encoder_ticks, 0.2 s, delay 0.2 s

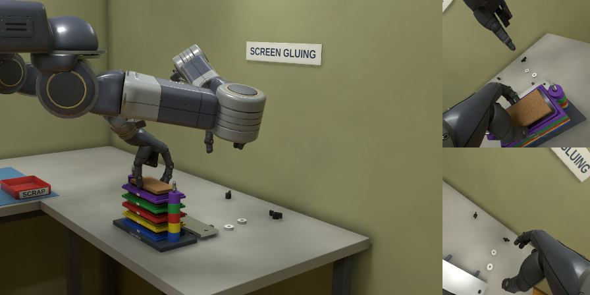R joints 30 82 -77 99 50 -88 64, 535 -83 224, 0 0 -100, 100 0 0, 76, tips 15 2 124, 24 92 126, 6 92 125, -10 40 66, -21 39 60. L joints 14 74 -95 119 37 -102 100, 378 -1 139, 0 0 -100, -100 0 0, 53, tips 15 -11 124, 23 -79 126, 7 -79 126, -10 -42 59, -21 -41 53. Torso joints 584. Base. Camera -307 -1133 500, 61 77 -20, 79 -62 2
2388,2984,1167,3178,2620,1045,2779,76,15,2,124,24,92,126,6,92,125,-10,40,66,-21,39,60,2206,2893,967,3396,2471,893,3188,53,15,-11,124,23,-79,126,7,-79,126,-10,-42,59,-21,-41,53,584,0,0,2048

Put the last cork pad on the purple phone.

2389,2984,1168,3178,2620,1045,2778,76,15,2,124,24,92,126,6,92,125,-10,40,66,-21,39,59,2208,2889,962,3396,2466,895,3190,63,15,-6,124,23,-85,126,7,-85,125,-10,-42,57,-21,-41,53,584,0,0,2048
